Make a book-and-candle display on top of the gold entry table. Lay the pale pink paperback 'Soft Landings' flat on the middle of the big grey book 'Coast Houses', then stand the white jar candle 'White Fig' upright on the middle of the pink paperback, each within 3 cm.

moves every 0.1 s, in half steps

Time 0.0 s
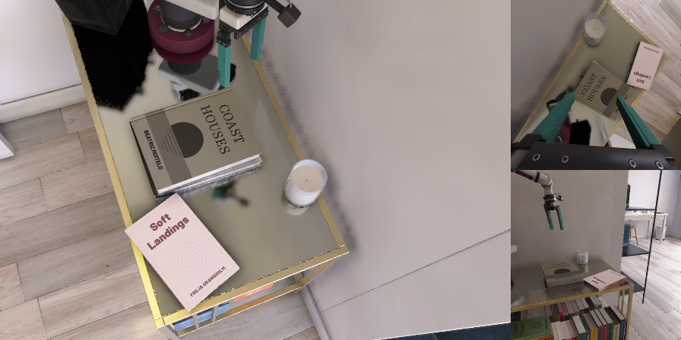C566 R510674376502598483438488422080

hold
R511508494501498494500
R530520484506494483500
R550534465506492471500
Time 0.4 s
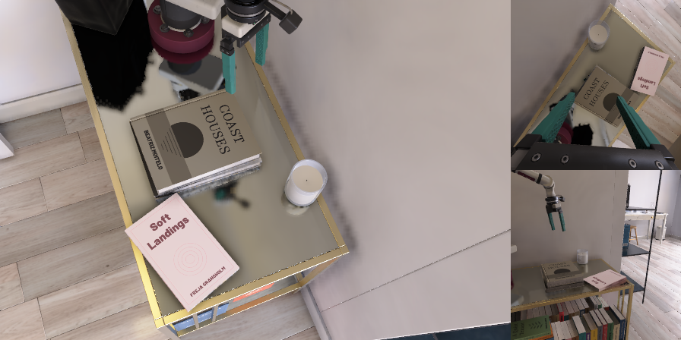C566 R513676375508599485439493421080

R563542443502492460500
R561542421497496454500
R550540404491502455500
R530538394484508460500
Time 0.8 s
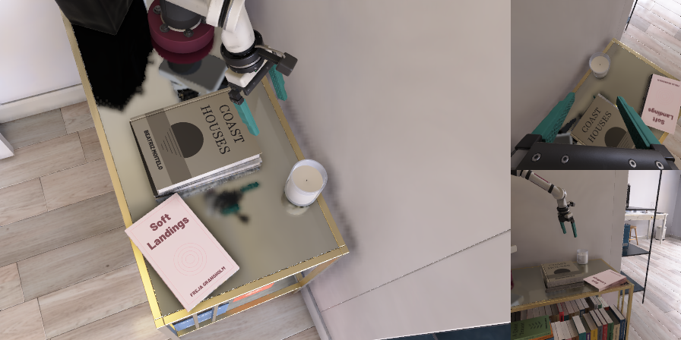C566 R526686357539591484442511419080

R508536389479514465500
R484536389477520473500
R467538391478524479500
R452542398480528486500
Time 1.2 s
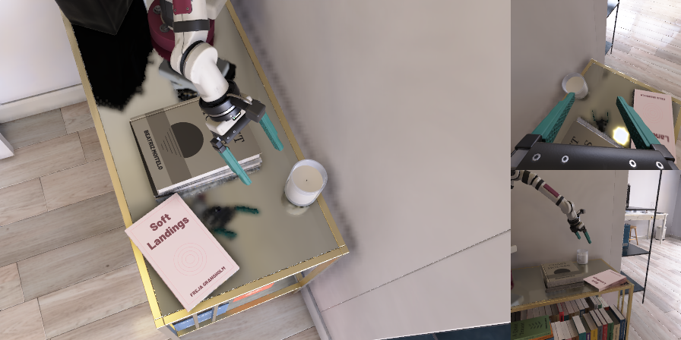C566 R523694334551579466433512427080

R440544406481528492500
R427546416482530496500
R420550424485530501500
R413554435489530504500
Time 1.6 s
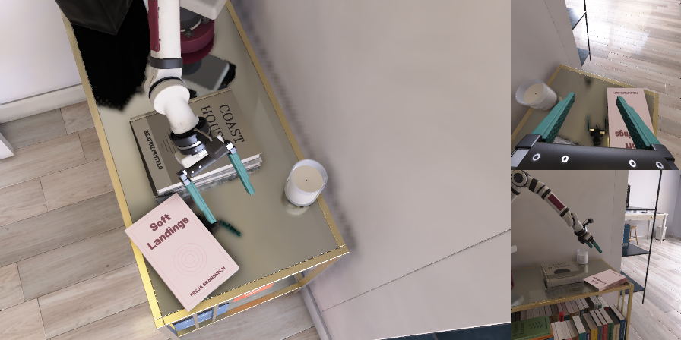C566 R507704318544574449420507440080

R409556447491530506500
R409562457494530507500
R414568464496528509500
R437574471498520508500
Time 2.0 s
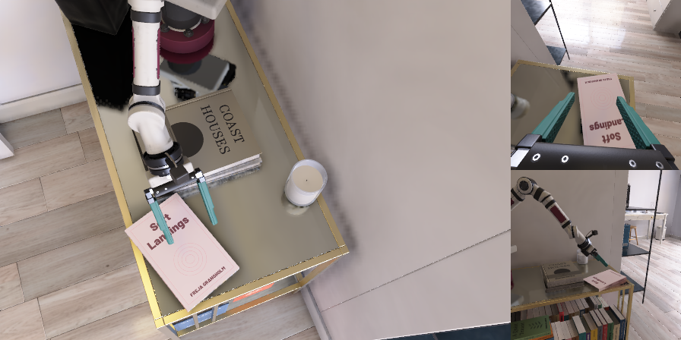C566 R490718309530573439410501457080

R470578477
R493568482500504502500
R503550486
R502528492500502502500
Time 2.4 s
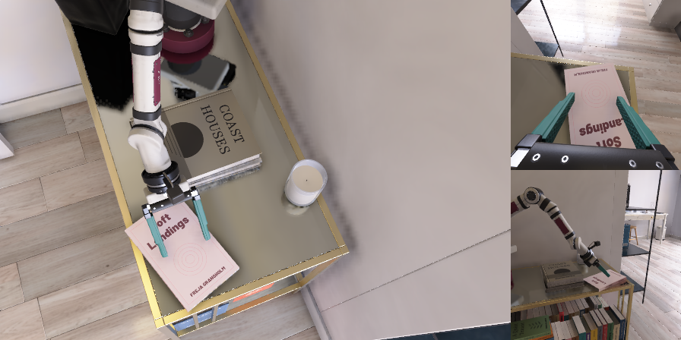C566 R488730306528574439409501459080

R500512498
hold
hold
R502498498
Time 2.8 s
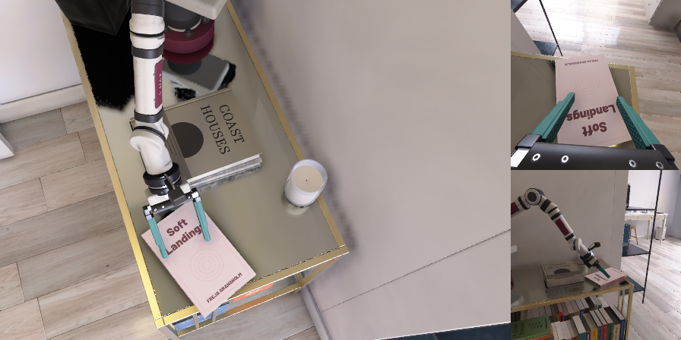C566 R488731306527574438409500460080

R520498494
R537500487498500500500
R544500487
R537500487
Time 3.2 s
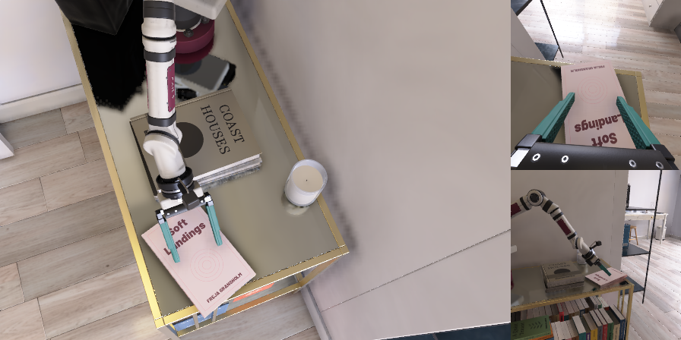C566 R495731303527573438408500460080

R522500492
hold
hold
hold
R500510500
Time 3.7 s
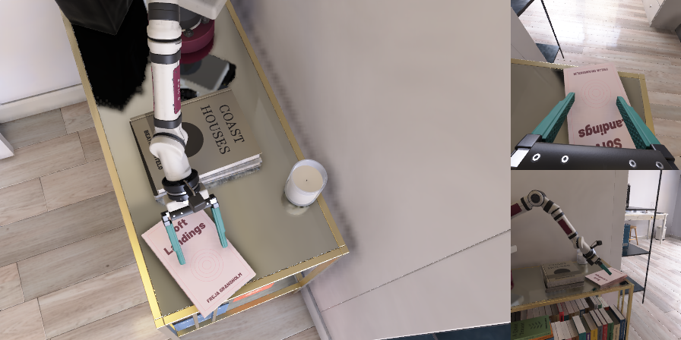C566 R497731303527573438409500460080

R500520500
R500526500
R496524499
R481514494
